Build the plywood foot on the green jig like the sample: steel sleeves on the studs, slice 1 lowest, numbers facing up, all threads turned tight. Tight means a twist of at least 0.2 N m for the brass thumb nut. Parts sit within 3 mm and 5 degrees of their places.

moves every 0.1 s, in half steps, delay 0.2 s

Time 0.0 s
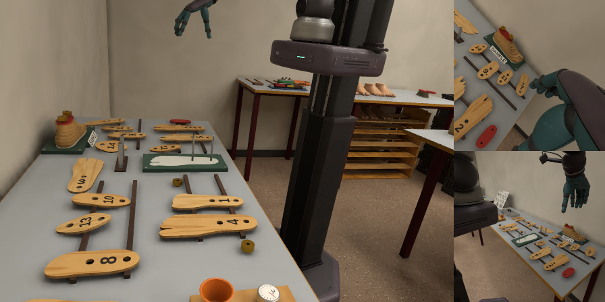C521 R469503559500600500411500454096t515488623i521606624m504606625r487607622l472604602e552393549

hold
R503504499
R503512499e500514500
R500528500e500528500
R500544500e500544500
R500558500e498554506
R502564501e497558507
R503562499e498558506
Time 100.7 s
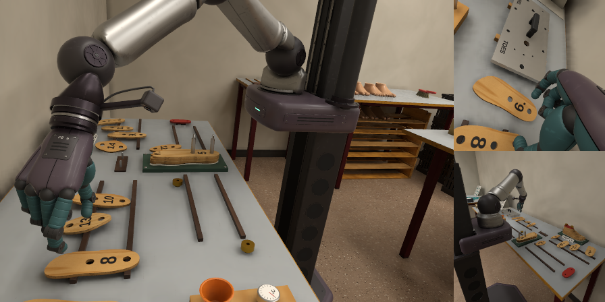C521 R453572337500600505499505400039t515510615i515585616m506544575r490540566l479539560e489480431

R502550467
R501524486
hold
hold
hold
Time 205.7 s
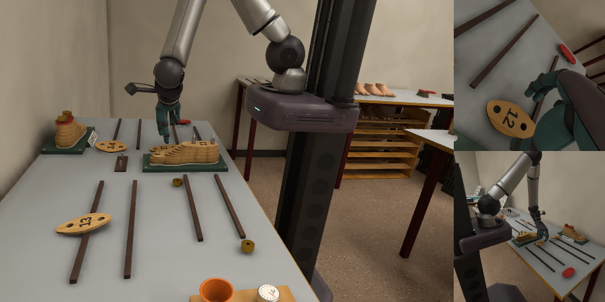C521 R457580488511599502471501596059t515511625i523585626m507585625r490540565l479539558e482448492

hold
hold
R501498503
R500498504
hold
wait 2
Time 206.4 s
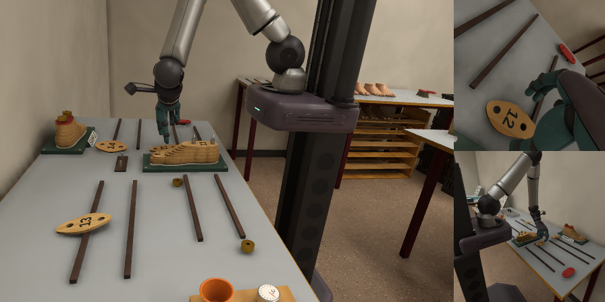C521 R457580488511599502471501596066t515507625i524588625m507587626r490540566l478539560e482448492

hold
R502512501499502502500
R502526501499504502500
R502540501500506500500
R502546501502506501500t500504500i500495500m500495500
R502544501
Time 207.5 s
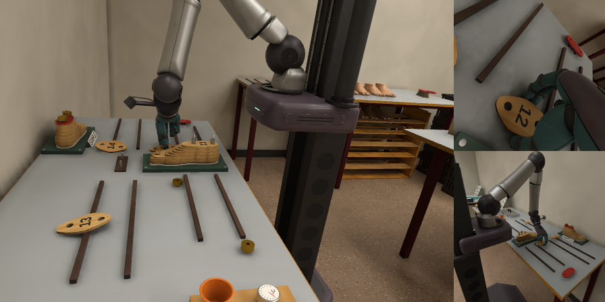C521 R457589488510599503474500597053t515512625i524581625m507579626r490540566l478539560e475456489

Rt500499500i500495500m500499499
Ri500495500
Ri500495500
Ri500495500
R505490498498498499500t500502500i500499500
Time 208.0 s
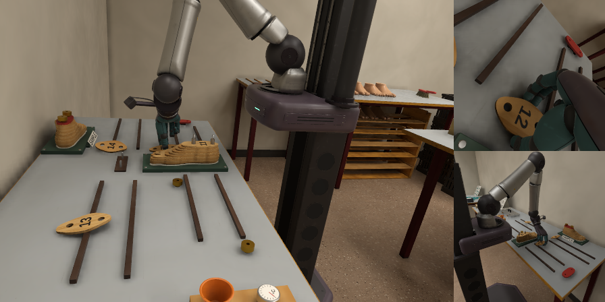C521 R457589489510599503474500597052t515511625i524579625m507578625r490540566l478539560e475456489

R510466495496494499500t500509499i500497499m500496499r500500499l500500499
R516446491496476499500t500515498i499495499m500493499r500500497l501500497
R521436489494450500500t501518497i499492499m499492498
R525440486494424500500t501516498m499491498r500500497l501501497
R528448483492410499500t501517498i500490499m500489498r500500497l501501497
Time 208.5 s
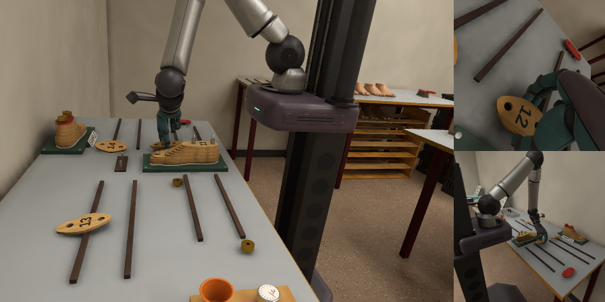C521 R458583487510599502464502593048t515514624i523577625m506577625r490540564l479539557e481449490

R531454482492404499500
R531458482491402496500m500490498r500500497l500500498
R531460482491400496500r500501497l500500498e581448534
R531464482493400495500e581454540
R531466482493400495500t501519497i499492499r500501497l500501498e580460542
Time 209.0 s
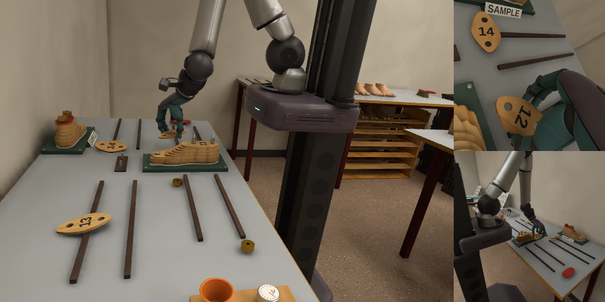C521 R463574484510599503415507552047t515513624i524576625m506576625r490540560l479540554e496436494

R531466482494400493500e580464544
R531466482495400492500e578470548
R531468482497400492500r500501499l500501499
R531470482499400491500
R531470482499400491500
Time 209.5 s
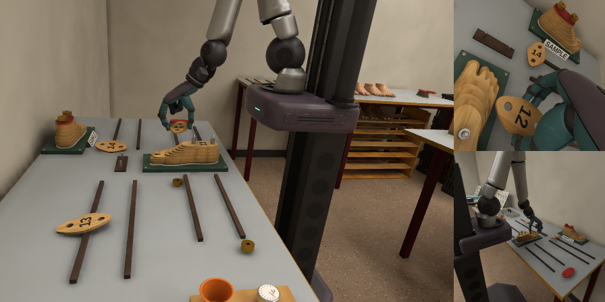C521 R469567479511599506402512485047t515514624i524576625m506576625r490541557l478541552e512429503

R530470484501400492500r499501499
R530472484501400492500
R531474480501400492500
R533476476502400494500
R536480473502400494500
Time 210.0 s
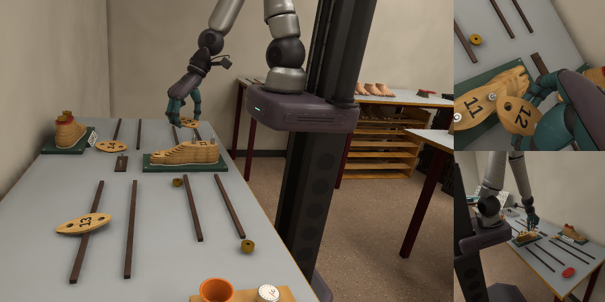C521 R476562476510598516435518426047t515514624i524576625m506576625r490542556l478542551e521430519

R541484471504400495500e483526549
R546492471505402493500e468524533
R549500468507404494500
R547514469506420496500
R538532474503442497500
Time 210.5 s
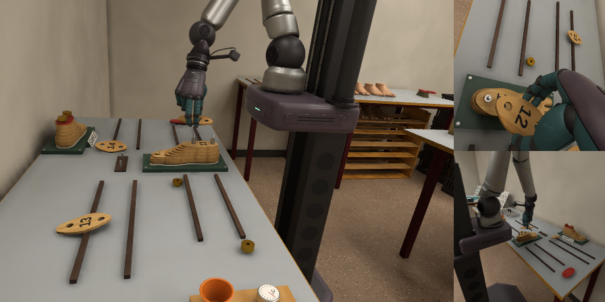C521 R484559470500597523498523403047t515514624i524576625m506576625r490542556l478542551e517435528

R528536483501464498500
R516526491
hold
hold
hold
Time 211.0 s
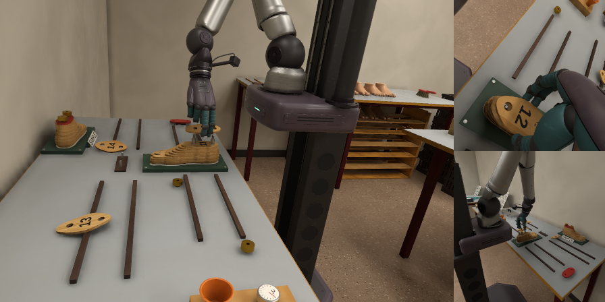C521 R488564467495597524524524406047t515514624i524576625m506576625r490542556l478542551e507439528

hold
R500508496499498502500
R498516493499496502500
R498522493
R499526497
R500522500
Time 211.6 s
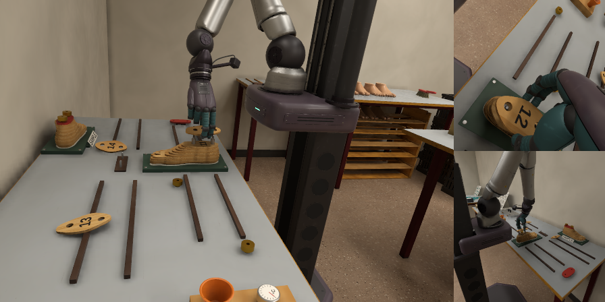C521 R488566466495597523525524406047t515514624i524576625m506576625r490542556l478542551e504440527

R502520501
R500514500
R502508501
R501504503
R500502504
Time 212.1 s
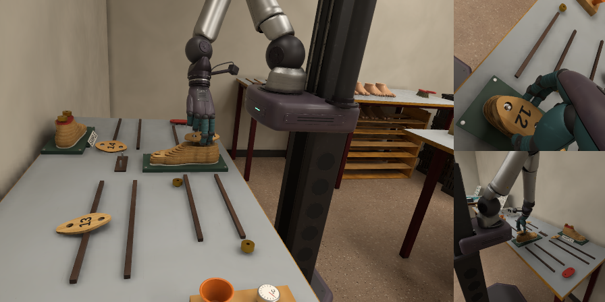C521 R488570466494597523526524406047t515514624i524576625m506576625r490542556l478542551e500442526

R500502506496500500500
R500502506492500499500
R501502509482500497500
R501502509474500494500
R499504508469500492500
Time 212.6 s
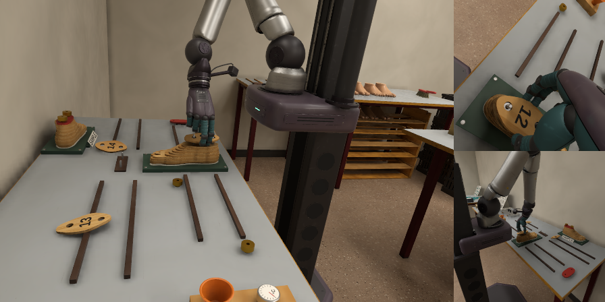C521 R488571466495598521526521406047t515514624i524576625m506576625r490542556l478542551e500444531

R500508506469500492500
R500506504478500496500
R501504503
R502502501496500500500
hold
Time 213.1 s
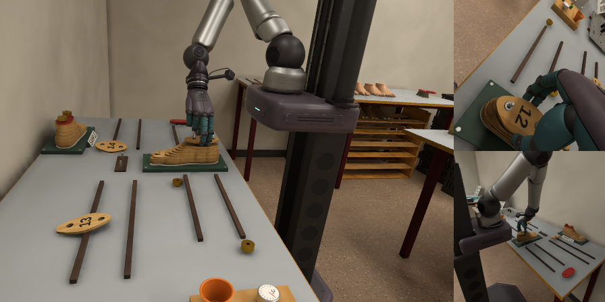C521 R488572467499600503527503404047t515514624i524576625m506576625r490542556l478542551e501456548

R500500500
hold
R502502501498500499500
R502506501496500499500
R502508501t500509499i499495499m500495498
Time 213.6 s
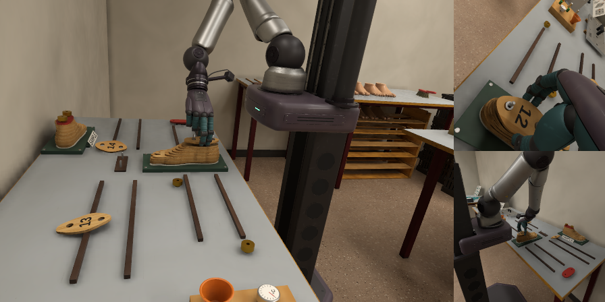C521 R488572467499600501527502404047t515514624i524576625m506576625r490542556l478542551e501457548

R502506501t500501500i500500501m500499500
Rt500498500i500502500m500502500
Rt500496500i500504500m500504500
Rt500494500i500507499m500508500r500499502l500499501
Rt500496500r501497503l500499503
